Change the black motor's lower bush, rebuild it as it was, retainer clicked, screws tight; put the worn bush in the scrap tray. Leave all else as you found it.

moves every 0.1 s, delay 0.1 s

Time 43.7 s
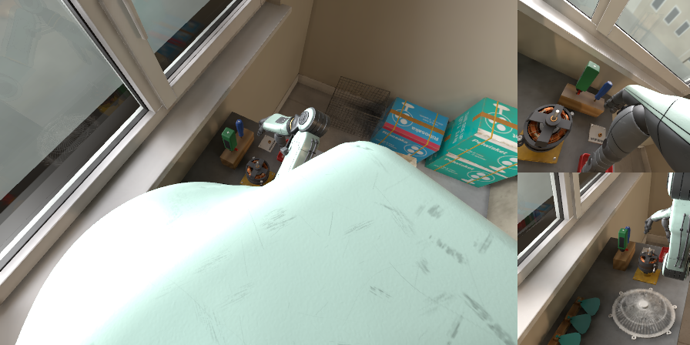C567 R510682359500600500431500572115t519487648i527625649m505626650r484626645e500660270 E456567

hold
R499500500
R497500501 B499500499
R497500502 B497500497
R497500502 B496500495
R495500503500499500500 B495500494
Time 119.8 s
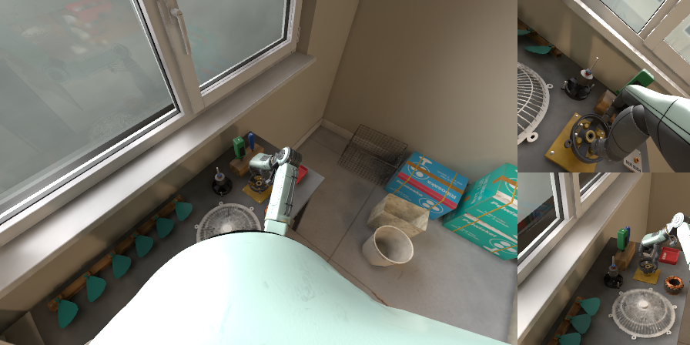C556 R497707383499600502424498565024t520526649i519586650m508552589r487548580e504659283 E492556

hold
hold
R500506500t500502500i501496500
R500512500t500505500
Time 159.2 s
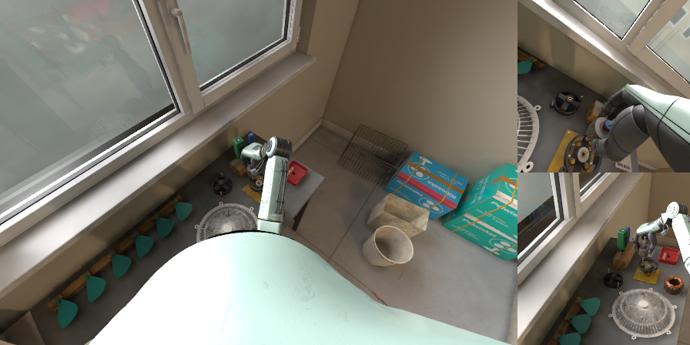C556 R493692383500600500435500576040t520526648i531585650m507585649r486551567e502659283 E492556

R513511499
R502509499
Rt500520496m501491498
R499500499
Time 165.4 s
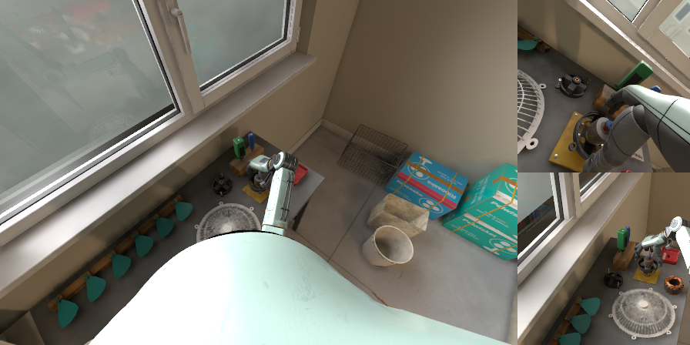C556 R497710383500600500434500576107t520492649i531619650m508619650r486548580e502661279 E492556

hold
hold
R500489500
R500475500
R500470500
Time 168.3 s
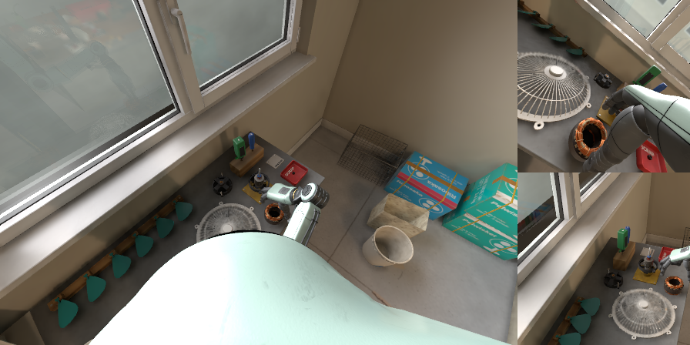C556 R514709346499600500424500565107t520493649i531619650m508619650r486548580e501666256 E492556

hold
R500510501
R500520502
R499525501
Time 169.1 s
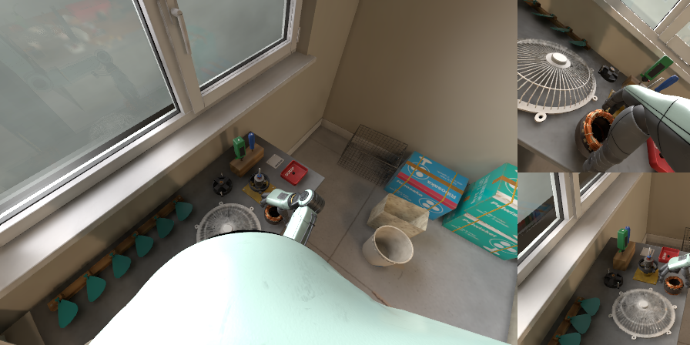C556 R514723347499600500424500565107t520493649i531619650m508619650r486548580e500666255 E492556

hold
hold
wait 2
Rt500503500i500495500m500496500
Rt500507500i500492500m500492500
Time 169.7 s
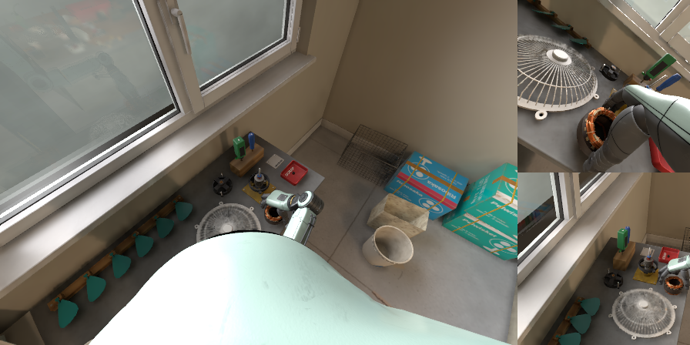C556 R514724347500600500424500565105t520493649i531617650m508618650r486548580e500666255 E492556

Rt500510500i500489500m500490500
Rt500510499i500494500m500495500
Rt500504499i500494500m500495500
Rt500504500i500496500m500497500
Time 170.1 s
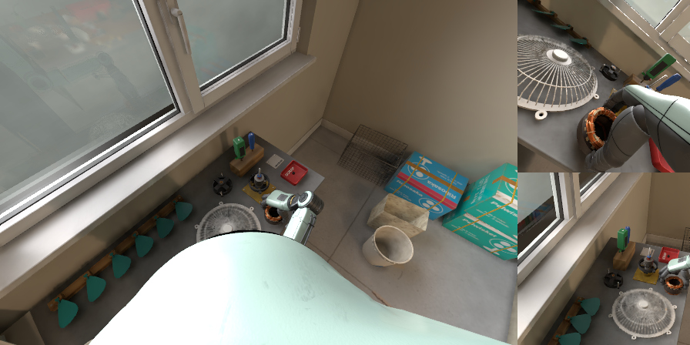C556 R514724347500600500424500565089t520501648i531609650m508610650r486548580e500666255 E492556

Rt500515502i499491501m500492500r500500497
Rt501526500i499486500m500488499r500500496
Rt501529500i499485501m500487499
Rt501531499i499483500m500486499r500500497
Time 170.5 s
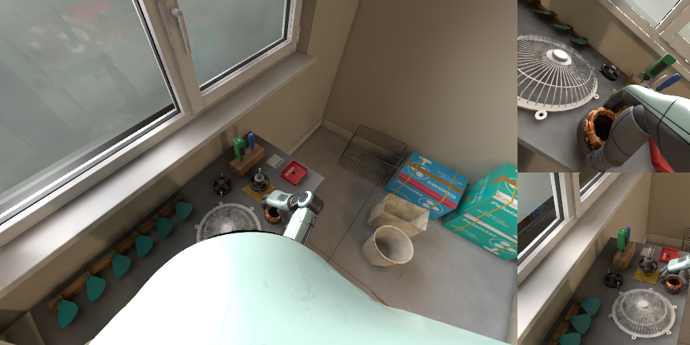C556 R514724347500600500424500565086t520503649i531608650m508608650r486549576e500666255 E492556

Rr500500497
Rr500500497
Rr500501497
R500495500r500501497
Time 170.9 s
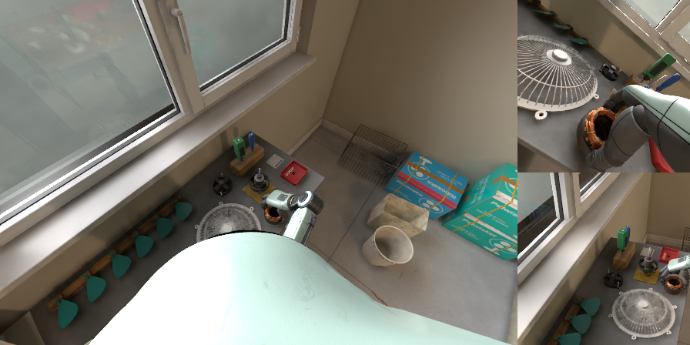C556 R514724347500600500424500565086t520503649i531608650m508608650r486549573e500666255 E492556

R500486500
R500470501t502531498r500501497
R500453501
R498442504
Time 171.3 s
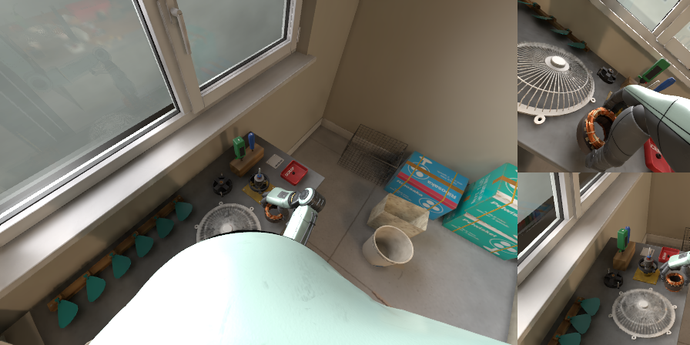C556 R514713346500600500424500565086t520503649i531608650m508608650r486550569e500666255 E492556

R495442510m499485498r500501498
R491447519
R488453528
R484459535
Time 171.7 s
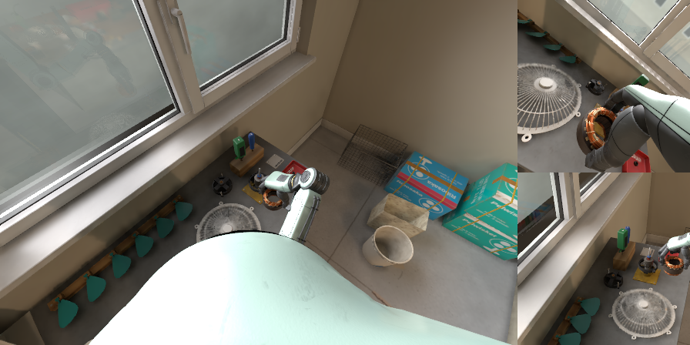C556 R511690354500600500424500565086t520503649i531608650m508608650r486551567e504664265 E492556

R481464539
R480466541
R480467542
R482478539
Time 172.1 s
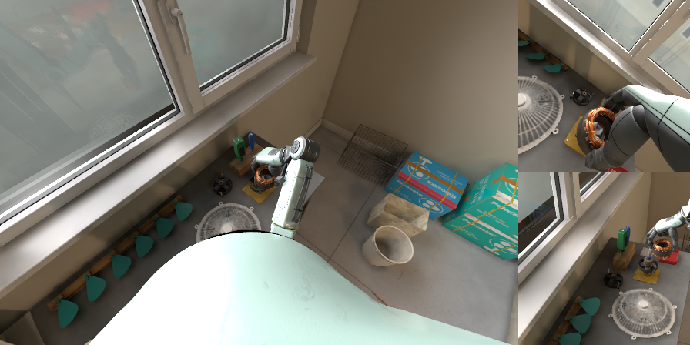C556 R502676372500600499424501565085t520503649i531608650m508608650r486551567e507658284 E492556

R483497535
R488515525
R495525511
R500529501
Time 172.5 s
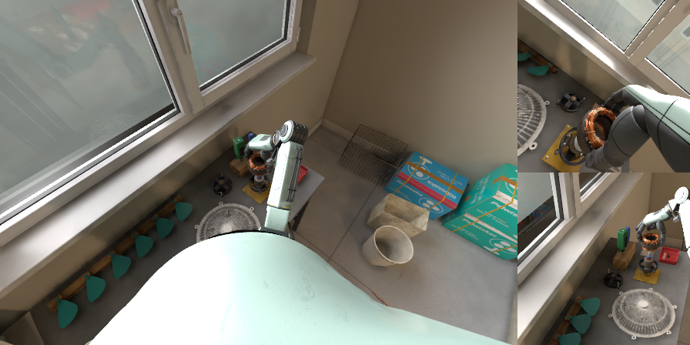C556 R497681383500600499424501565085t520503649i531608650m508608650r486551567e506656290 E492556

R501529498
R501525498
R501519499
R500512499
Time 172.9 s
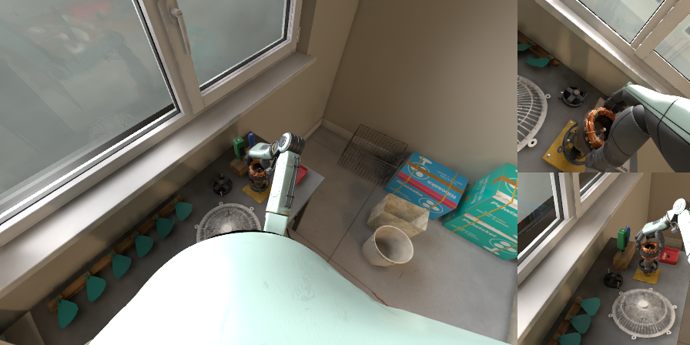C556 R497693383500600499424500565085t520503649i531608650m508608650r486551567e505657286 E492556

hold
R500498499
hold
hold
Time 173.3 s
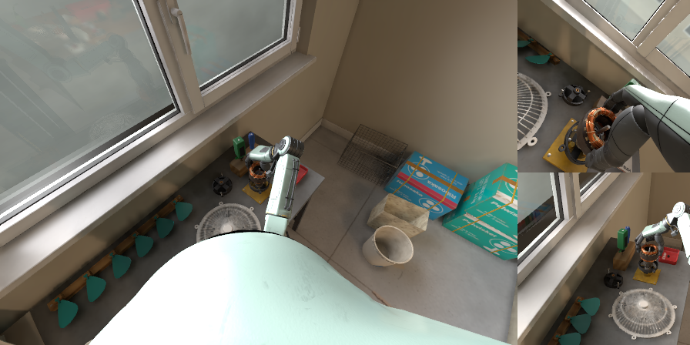C556 R497695383500600500424500565085t520503649i531608650m508608650r486551567e504658286 E492556

hold
R500498499
R500500499
R500502499
R500503499
R500503500
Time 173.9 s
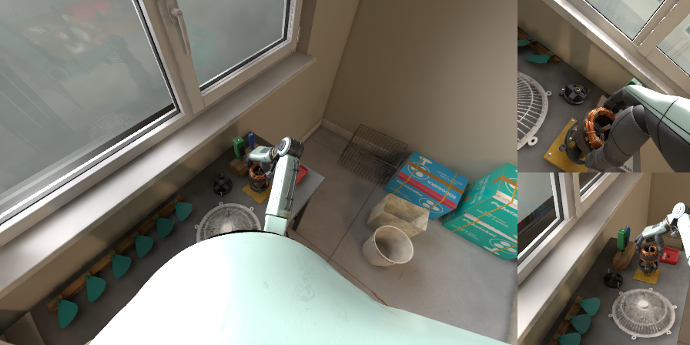C556 R497697383500600500424500565085t520503649i531608650m508608650r486551567e504658285 E492556

R500503500
R500503499
R500503499
R500503499
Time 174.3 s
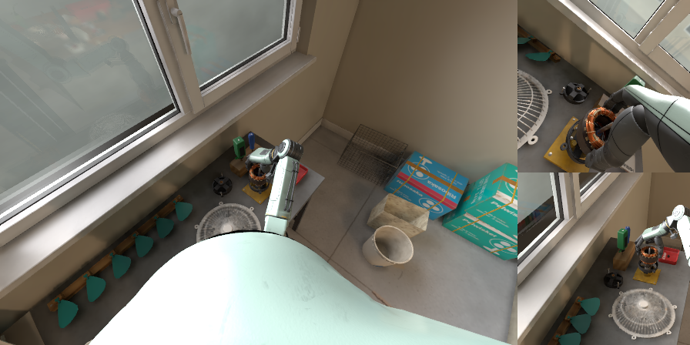C556 R497699383500600500424500565085t520503649i531608650m508608650r486551567e504658285 E492556

R500502499
R500502499
R500503499
R500503499
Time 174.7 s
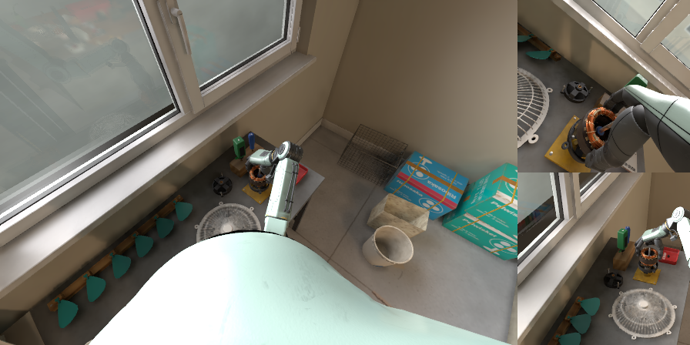C556 R497702383500600500424500565085t520503649i531608650m508608650r486551567e504658284 E492556

R500503499
R500503500
R500503500
R499502500
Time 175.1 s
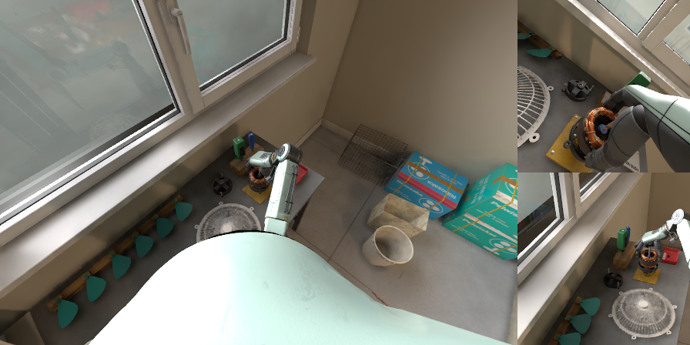C556 R497704383500600500424500565085t520503649i531608650m508608650r486551567e504659284 E492556

R499502499
R500503499t500531499i498483500m501486498
R500503499
R500503499
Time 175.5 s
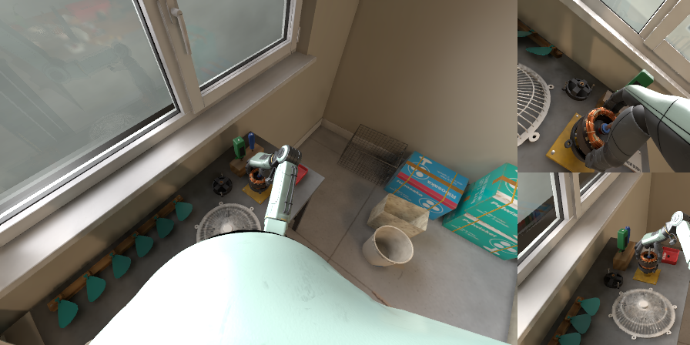C556 R497707383500600500424500565086t520503649i531608650m508608650r486551567e504659284 E492556

R500502500
R500502500
R500502500
R500502499
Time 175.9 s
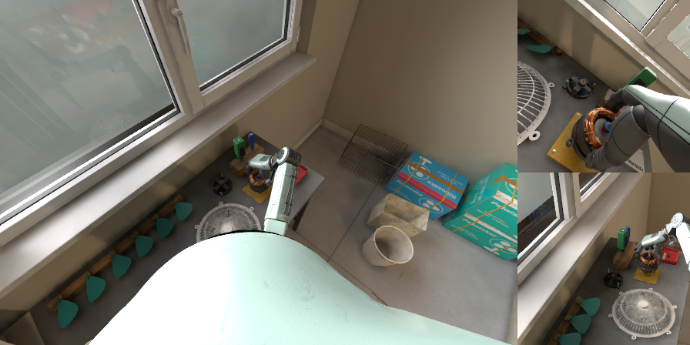C556 R497709383500600500424500565086t519503649i531608650m508608650r486551567e504659284 E492556

R500500499
hold
hold
R500501500t501522500i499488500m500490499
Rt500506500i500497500m500497500
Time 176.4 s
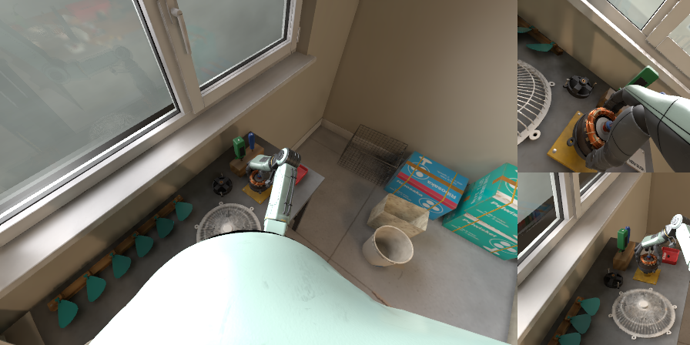C556 R497710383500600500424500565086t519503649i531608650m508608650r486551567e504659284 E492556

Rt500499500i500501500m500501500
hold
Ri500501500m500501500
Rt500500501i500501500m500501500
Rt500498500i500504500m500504500
Rt500493500i500508500m500509500r500499504
Rt500490499i500508500m500511500r500499506
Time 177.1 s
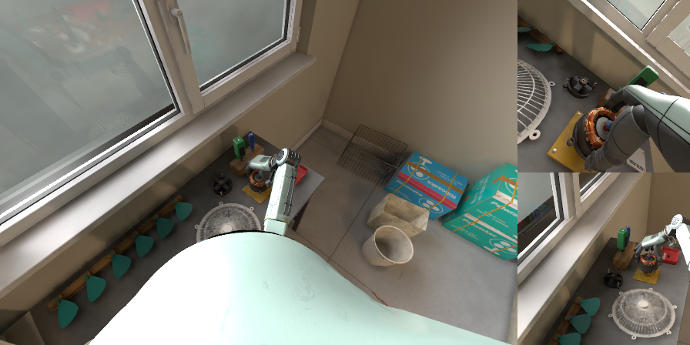C556 R497710383500600500424500565094t519499649i531612650m508612650r486551567e504659284 E492556

Ri500508500m500509500r500499506
Rt501497500r500499507
Rr500499506
R500496500r500499505
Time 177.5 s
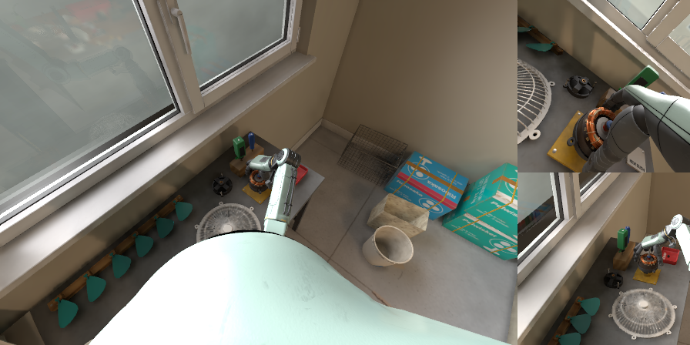C556 R497710383500600500424500565113t519490648i531622650m508622650r487549576e504659284 E492556

R500484500
R502472502
R506465506
R509465509
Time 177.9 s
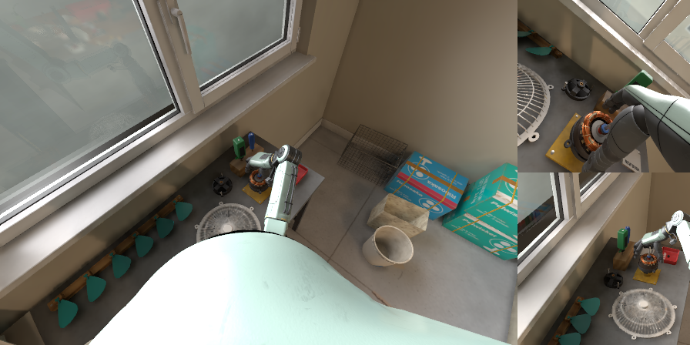C556 R498702384500600500424500565113t520490648i531622650m508622650r487549579e505658286 E492556

R509472510
R506481508
R503490505
hold
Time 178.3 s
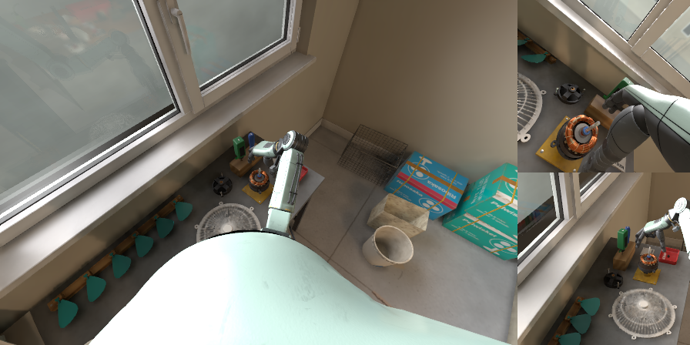C556 R501691387500600500424500565113t520490648i531622650m508622650r487549579e507655291 E492556

hold
hold
hold
R487506493
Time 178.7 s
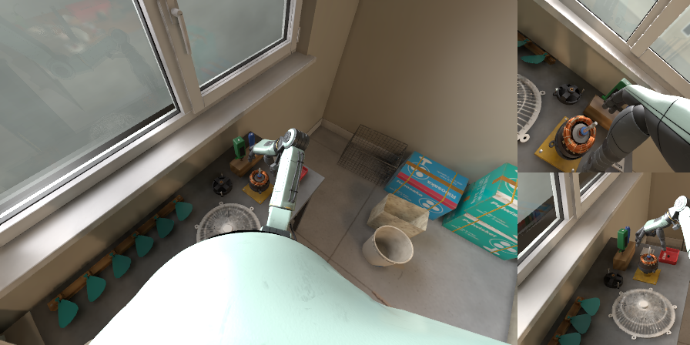C556 R501690388500600500424500565113t520490648i531622650m508622650r487549579e507655291 E492556

R473513486
R462518482
R457520483
R455522488
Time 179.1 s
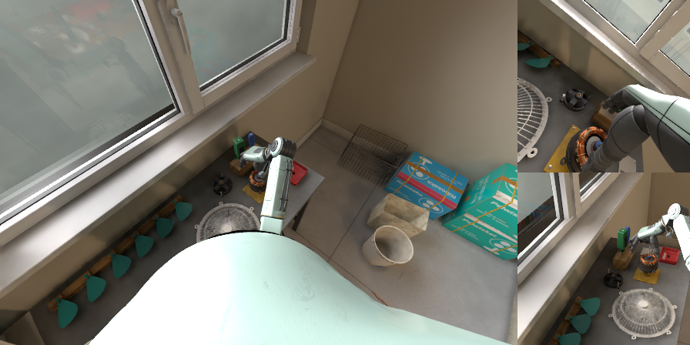C556 R486698381500600500424500565113t520490648i531622650m508622650r487549579e500660283 E492556

R455522494
R455521500
R455522505
R456521511
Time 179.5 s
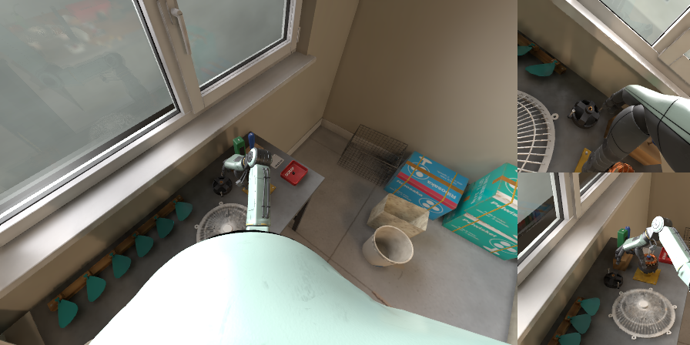C556 R466707381500600499424501565113t520490648i531622650m508622650r487549579e494661280 E492556

R458519514
R467515514
R477510511
R489504506
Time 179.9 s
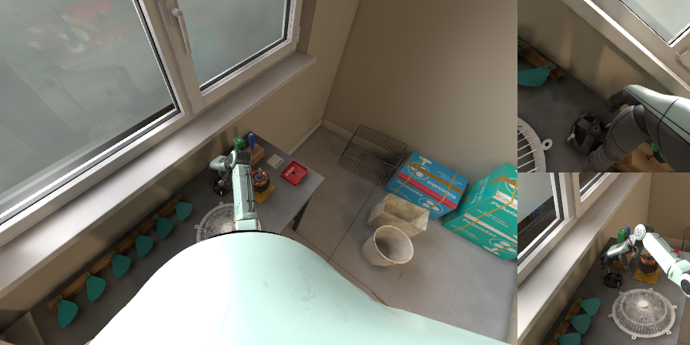C556 R451714386500600499424501565113t520490648i531622650m508622650r487549579e489658285 E492556

R497501502
hold
hold
hold
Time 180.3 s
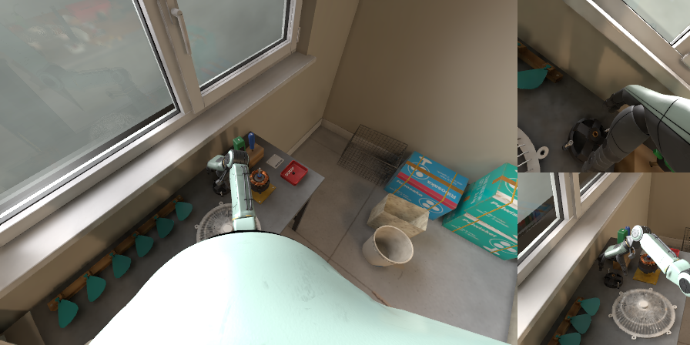C556 R450715387500600500424500565113t520490648i531622650m508622650r487549579e489658286 E492556

R500511501
R500521501
R500525501
R501524501
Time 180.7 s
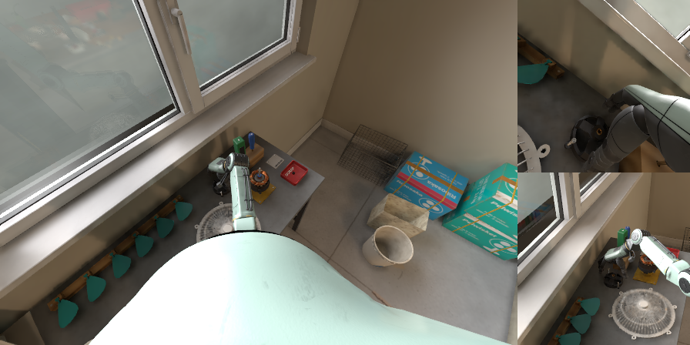C556 R450722387500600499424500565113t520490648i531622650m508622650r487549579e489658286 E492556

R501522501
R500518500
R500510500
hold
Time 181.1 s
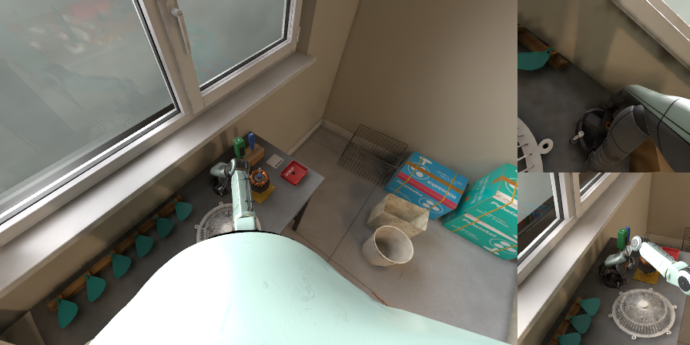C556 R450730387500600499424500565113t520490648i531622650m508622650r487549579e489658287 E492556

R500500500
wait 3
Rt500504500i500496500m500497500
Rt500508500i500493500m500494500
Rt500510500i500491500m500491500
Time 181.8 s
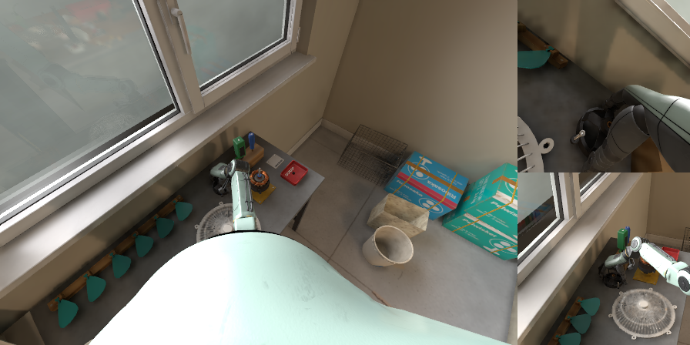C556 R450730387500600500424500565108t520493649i531619650m508621650r487549579e489658287 E492556

Rt499505500i500496500m500489500
Rt499499500i500499500m500495500
Rt500503500m500501500
Rt501516501i499494501m500497500r500500499
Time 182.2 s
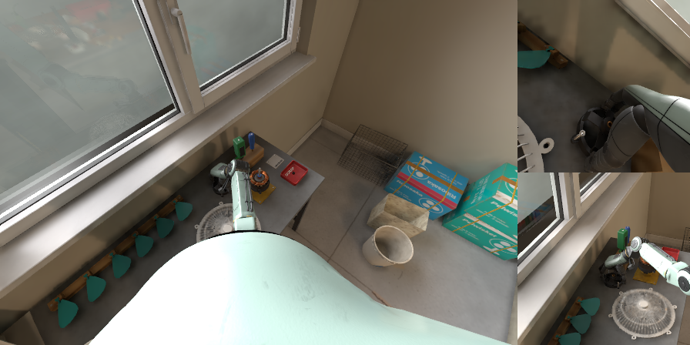C556 R450730387500600500424500565097t519497648i531614650m508613650r487549579e489658287 E492556

Rt501527501i499489501m500491500r500500496
Rt501532500i499484501m500485499
Rt501530500r500500496
Ri499483501r500500497
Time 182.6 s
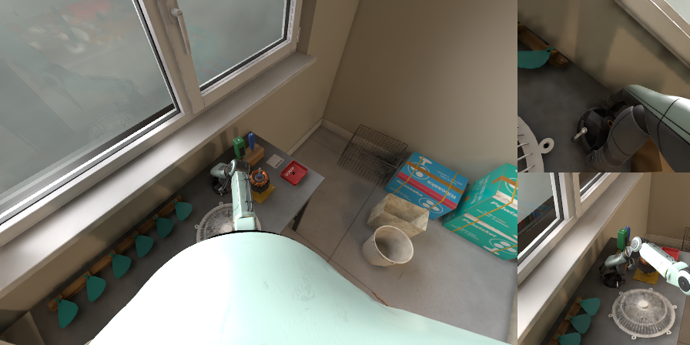C556 R450730387500600500424500565093t520501649i531613650m508614650r487549576e489658287 E492556

Rt501530499r500500497
Ri499484501r500501497
hold
Rr500501497
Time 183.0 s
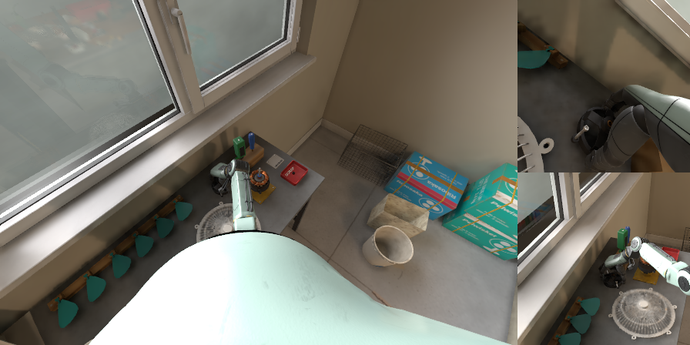C556 R450730387500600500424500565093t520501649i531613650m508613650r487549572e489658287 E492556

R500495500
R500486500m499485499r500501497
R500478500
R500473500
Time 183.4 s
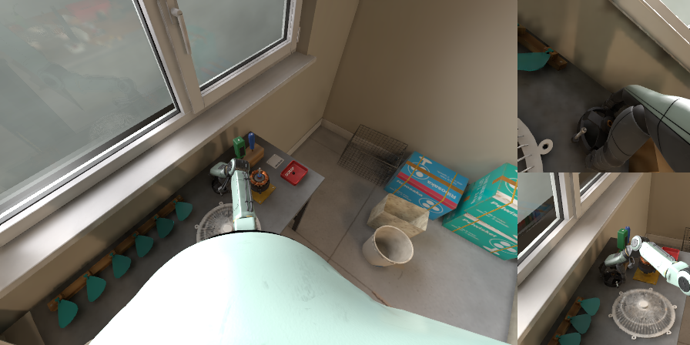C556 R450726387500600500424500565093t519501649i531613650m508613650r486551569e489658286 E492556

R502466500
R505456500
R513451499
R523452498
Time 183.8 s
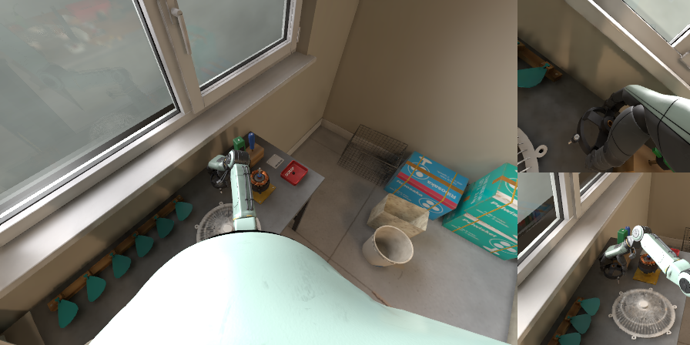C556 R452709387500600501424499565093t519501649i531613650m508613650r486551568e490658285 E492556

R533458498
R541464498
R545469497
R546470497
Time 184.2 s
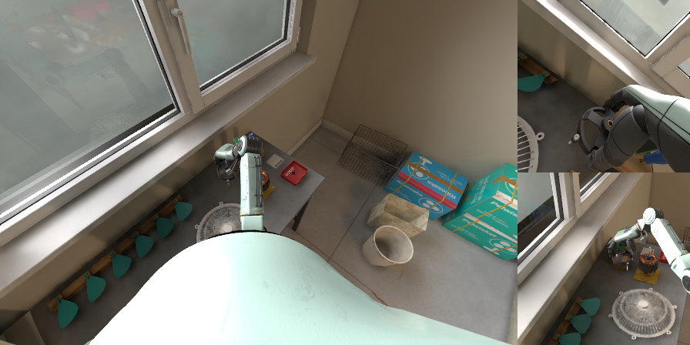C556 R467692386499600501424499565093t519501649i531613650m508613650r486551568e495658287 E492556

R547471498
R547471498
R545483497
R541502498
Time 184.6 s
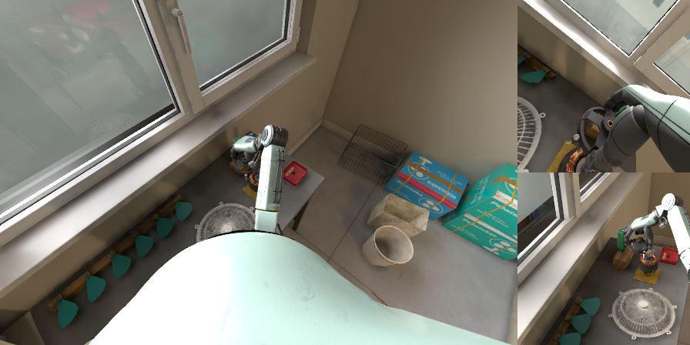C556 R487680385499600501424499565093t519501649i531613650m508613650r486551568e503656290 E492556

R530516498
R513519499
R502518500
R499513500
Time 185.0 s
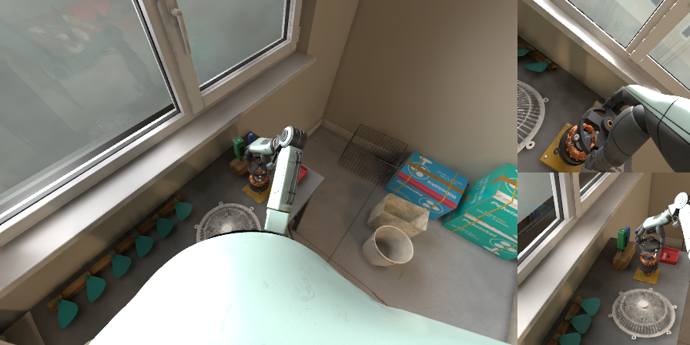C556 R497686384499600500424500565093t519501649i531613650m508613650r486551568e505657289 E492556

R499508500
R500503500
hold
hold
